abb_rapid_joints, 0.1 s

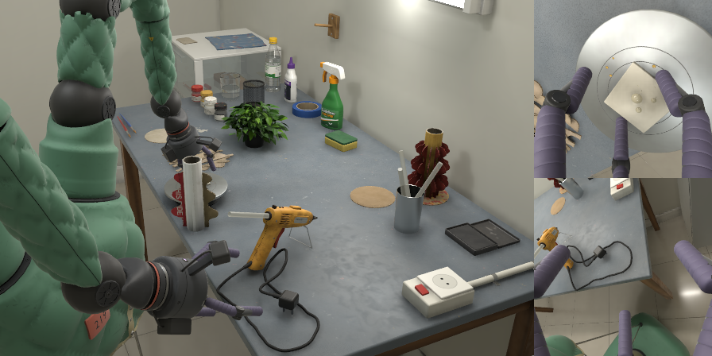R joints 11 3 43 119 104 39 6, 436 -38 1000, 45 75 -49, 86 -51 1, 102. L joints 95 -1 51 98 104 15 8, 49 613 816, 20 29 -94, 43 -89 -18, 69. Torso joints 259. Camera 736 -713 1574, -31 83 -46, 94 35 0
T_ROB_R: MoveAbsJ [10.5,3.1,43.0,118.7,103.8,39.0,5.9], vmax, fine, tool0;
T_ROB_R: g_MoveTo 101.9;
T_ROB_L: MoveAbsJ [94.7,-0.7,50.6,97.5,103.6,15.1,8.0], vmax, fine, tool0;
T_ROB_L: g_MoveTo 69.4;
Set_torso [259.0];

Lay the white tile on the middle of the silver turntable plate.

T_ROB_R: g_MoveTo 102.0;
T_ROB_L: MoveAbsJ [94.8,-0.7,52.8,95.7,104.9,15.2,6.6], vmax, fine, tool0;
T_ROB_L: g_MoveTo 59.6;
